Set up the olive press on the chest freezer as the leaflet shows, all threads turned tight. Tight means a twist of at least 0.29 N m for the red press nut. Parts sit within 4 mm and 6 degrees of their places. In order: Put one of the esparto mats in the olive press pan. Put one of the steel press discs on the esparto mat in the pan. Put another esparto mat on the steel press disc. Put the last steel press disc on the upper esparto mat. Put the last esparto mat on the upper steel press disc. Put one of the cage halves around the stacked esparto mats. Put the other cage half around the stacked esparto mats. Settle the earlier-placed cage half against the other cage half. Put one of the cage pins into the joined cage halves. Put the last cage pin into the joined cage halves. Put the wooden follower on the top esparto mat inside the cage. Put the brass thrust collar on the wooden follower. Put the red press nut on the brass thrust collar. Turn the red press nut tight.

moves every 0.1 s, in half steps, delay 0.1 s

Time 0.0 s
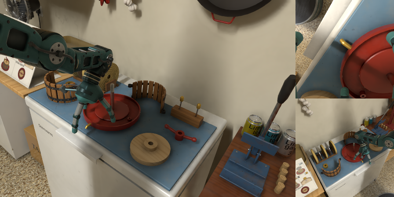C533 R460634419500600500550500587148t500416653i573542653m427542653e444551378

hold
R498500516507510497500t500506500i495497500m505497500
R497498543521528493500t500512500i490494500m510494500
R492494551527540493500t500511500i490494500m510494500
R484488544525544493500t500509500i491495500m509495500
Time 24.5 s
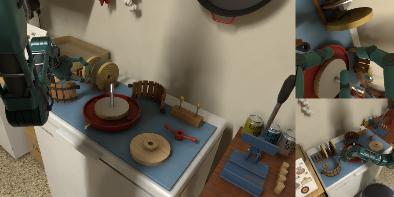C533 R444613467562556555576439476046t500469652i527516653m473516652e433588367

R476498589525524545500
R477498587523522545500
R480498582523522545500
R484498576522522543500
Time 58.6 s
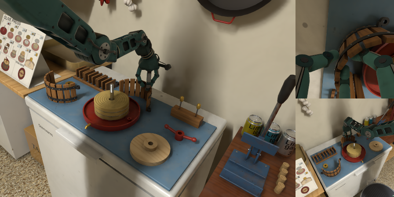C533 R513627478500600500418500443022t500481653i516509653m483510653e467560412

Rt500505500i495497500m505497500
Rt500505500i494497500m505497500
Rt500500499i494497499m505497499
Rt500507496i491495494m508495495
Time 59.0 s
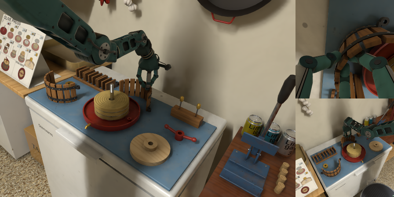C533 R513627478500600500418500443012t500485653i512507654m488507653e467560412

Rt500520488i477487482m522487483
Rt500532479i468481470m532482471
Rt500535476i468481469m531482470
Ri470482471m529482472
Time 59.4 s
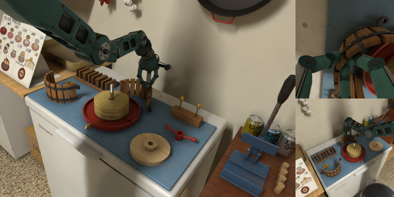C533 R513628478500600500418500443003t500485652i506503650m494503649e467560412

Rt500534477i470482472m529482473
Ri471482472m531482470
Ri471482473
Ri471481472
R502496499i471481473
Ri471481473
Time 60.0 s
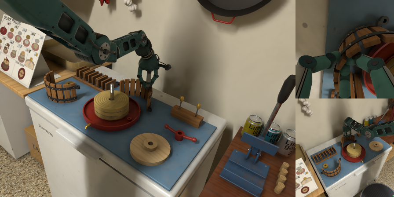C533 R513628478500600500418500443002t500485652i505503650m494503649e467560411

Ri471481473
Ri472481473
Ri472480473
R500494500i472480473
R497470499t499534476i472480473
R490440495t499534476i473480473
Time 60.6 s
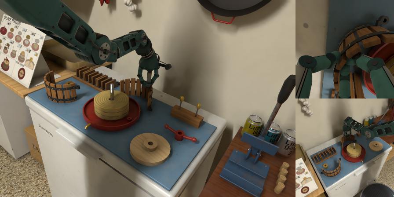C533 R514626478500600500418500443002t500485652i505503650m494503649e467560411

R475414487502502499500t499534476i473480473
R458404473t499534476i473480474
R439416452i474480475
R429440434t500533478i468481468
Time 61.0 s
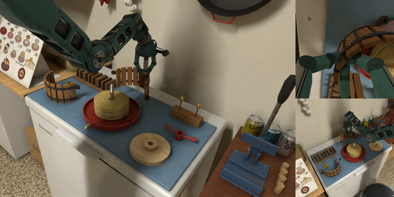C533 R507608474501600501417502444002t500485652i505503650m495503649e463566408

R437466432
R452482446497500503500
R473494469
hold
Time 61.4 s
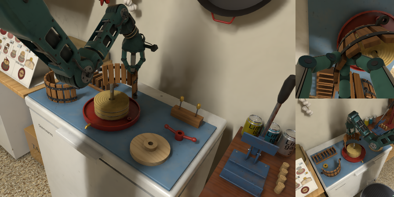C533 R495601462501600501417501444002t500485652i505503650m494503649e456574399

hold
hold
hold
hold
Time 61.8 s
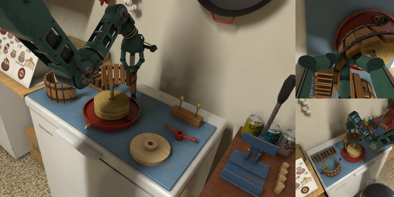C533 R495602461500600500417500444002t500485652i505503650m494503649e455575398

R499500498
hold
hold
hold
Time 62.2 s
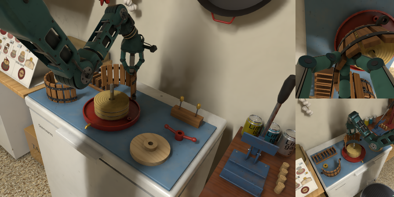C533 R495602461500600500417500444002t500485652i505503650m494503649e455575398

R496512495499502504500
R493526492500502506500
R492532488501502504500
R494530487
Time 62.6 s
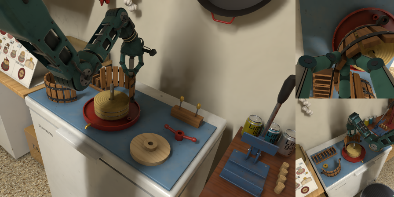C533 R494606460498600500417498445002t500485652i505503650m494503649e455576397

R495532491
R496534495
R497536497
R497536497
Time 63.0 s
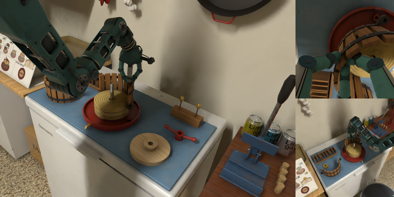C533 R493613458498600500416498445002t500485652i505503650m494503649e453578393

R497534497
R497532497
R496524493
R493514490
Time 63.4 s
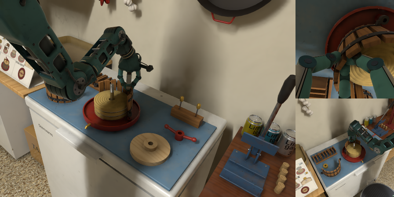C533 R492621458498600500416498445002t500485652i505503650m495503649e452580390

R493510492
R494510494t500526485i474485478m525486479
R497508497t500509496i490494494m509495494
Rt500499500i501500500m499500500
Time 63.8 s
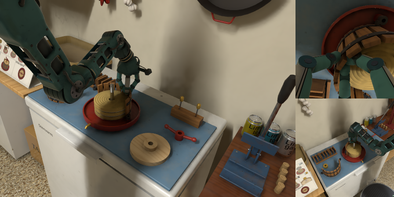C533 R491623456498600501416499445002t500485652i505503650m494503649e451581388

Rt500499500
Rt500499499i501501499m499501499
Rt500499499i502501499m499501499
R499500498t500496499i506504500m494504500
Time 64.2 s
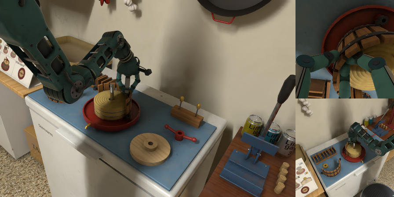C533 R491624456498600500416498445008t500481653i507504650m492504650e451581388

Rt500494499i510506501m491505502
Ri509505502m491505502
Rt500498500i507504502m494504502
Rt500502501
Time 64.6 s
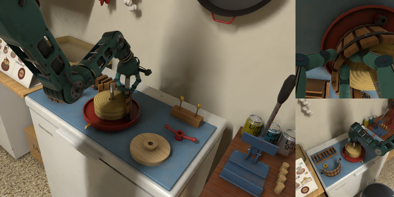C533 R491624456497600500416498445025t500475652i516509651m484509651e451581388

Rm498501501
hold
Rt500501500m499501501
hold
Rt500504499i498499500m502499500
R498498501499502498500t500506500i496498501m504497500
R498496501501504496500i496498500
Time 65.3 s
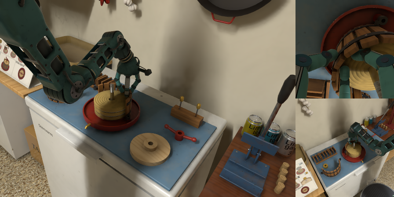C533 R491624456497600500416498445027t500478653i519511652m481511653e451581388

R497498499501502496500t500499500i496498500m504498500
R497500499t500499499i495497500m504497500
Rt500499499m504497500
Ri495497500m505497500
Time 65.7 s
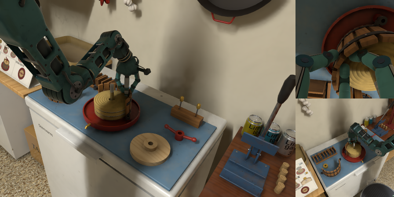C533 R491623456500600500415500447019t500479653i514508653m486508653e450581388

Ri495497500m505497500
Ri495497500m505497500
Ri495497500m505497500
Rt500502499i498499499m501499499
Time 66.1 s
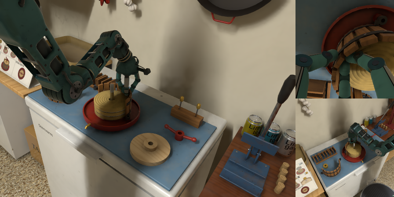C533 R491623456500600500415500447011t500478653i508505653m492505653e450581388

Rt500510496i489494493m510494493
Rt500521490i476486481m523487481
Rt500530482i466481467m533481467
Rt500529481i465480463m535480464
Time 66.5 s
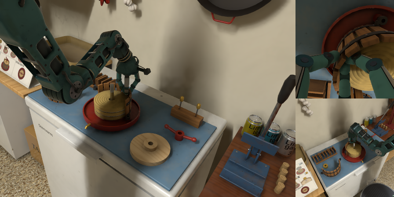C533 R491623456500600500415500447004t500483651i506503652m494503651e450581388

R500500500500498500500i465480464m535480465
R501498502500496500500
R503498503500496500500
R505498503500496500500
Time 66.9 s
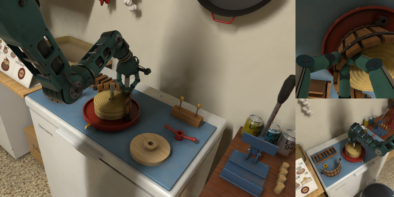C533 R491623456500600500416500445001t500485650i505503651m495503651e450581388

hold
hold
hold
hold
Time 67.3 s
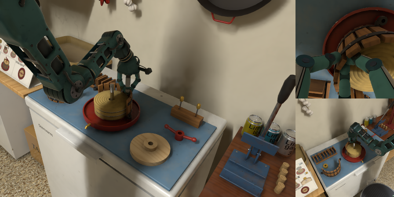C533 R492623457500600500417500444001t500485650i505503651m495503651e450581388

hold
Rt500515492i480488485m520489485
Rt500499500i499500500m501500500
Ri501500500m499500500
Rt500499500i501501500m499501500
Rt500499499i501501499m499501499
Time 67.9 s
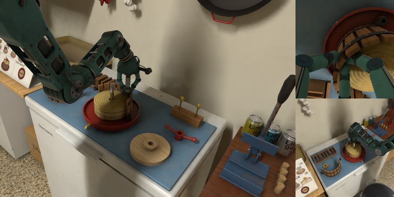C533 R492623457500600500417500444007t500482651i507504652m493504652e450581388

Rt500499499i501501499m499501499
Rt500493500i509505500m491505500
Rt500491501i511506500m490506501
Rt500494502i509505501
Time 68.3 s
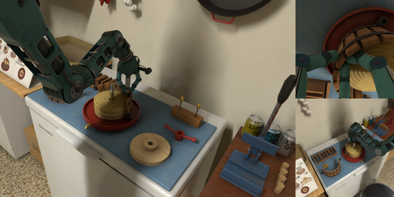C533 R491623457500600500417500444017t500477651i512507651m488507651e450581388

Rt500499501i505503501m495503501
Rt500502501
Rt500504500
Rt500504500i501501500m499501500
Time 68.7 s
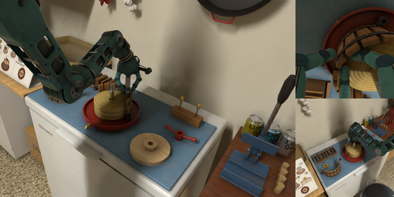C533 R492623457500600500417500444029t500475652i518511652m482511652e450581388

hold
hold
R497500499500502500500t500504500i496498500m504498500
R497502497498504501500t500504500
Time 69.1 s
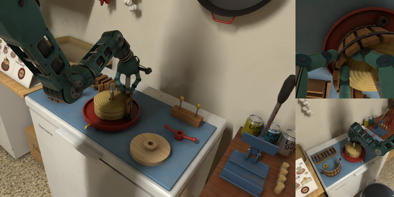C533 R491623457500600500417500444028t500478652i519511652m481511652e450581388

Rt500504500i496498500
Rt500499500i496497500m504498500
Ri496498500m504498500
Ri496497500m504498500
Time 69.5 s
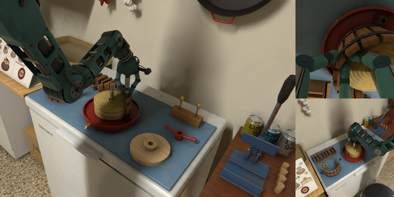C533 R491623456500600500416499445019t500480653i514508653m486508652e450581388

Ri495497500m504498500
Ri495497500m504498500
Ri495497500m504498500
Ri495497500m504498500
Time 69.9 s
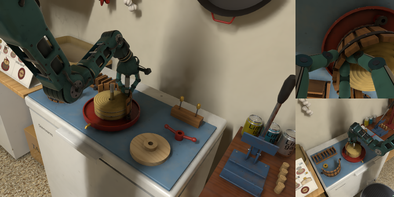C533 R491623456500600499416499445012t500479652i509505653m490506652e450581388

Ri496497500m504497500
Rm505497500
Rt500505498i493496495m506496496
Rt500516493i479488485m519489486
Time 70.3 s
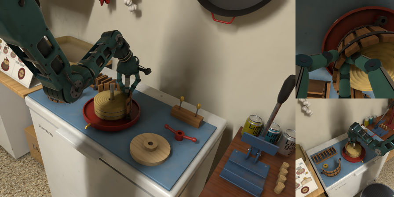C533 R491623456500600499416499445008t500479652i506504654m493504654e450581388

Rt500502500i498499499m503498499
Rt500510496i483490489m517490490
Rt500521488i470482474m530483475
Rt500530480i461478459m538478460
Rt500528481i462478460
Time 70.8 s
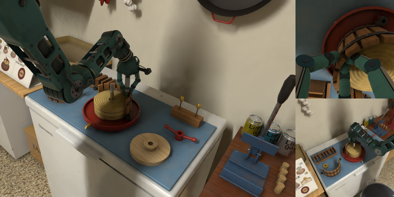C533 R491623456500600500416499445003t500483651i505503653m494503653e450581388

Rt500528482i462478460m538478461
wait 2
R501500502
R503498503500498500500
R503498503502496499500
R503498503502496499500
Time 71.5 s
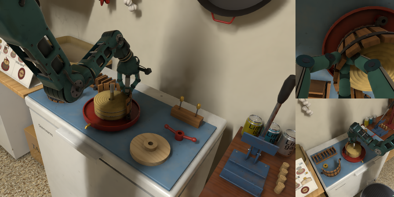C533 R491623457499600499416499445001t500485650i505503653m495503652e451581389

hold
R501500502
hold
R500500500
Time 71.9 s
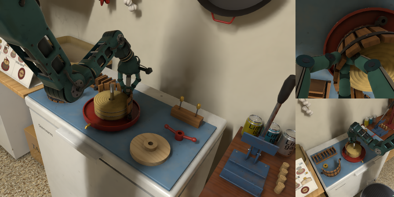C533 R492623457499600500417500444001t500485650i505503653m495503652e451581389

Rt500521487i469482472m531482473
Rt500508497i488493493m512493493
Rt500499500i501500500m499500500
Rt500499500
Rt500499499i501501499m499501499
Rt500499499i501501499m499501499
